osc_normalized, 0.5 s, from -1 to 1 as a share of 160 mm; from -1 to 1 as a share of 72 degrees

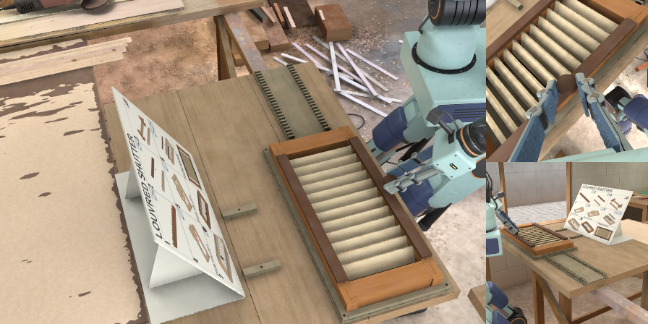R 197 298 88, 60 -22 -77, -33 -94 1, 30. Camera 548 1135 1056, -2 -69 -73, -100 5 -2

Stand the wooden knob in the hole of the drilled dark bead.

[-0.001, -0.001, 0.060, 0.000, 0.000, 0.000, 0.74]
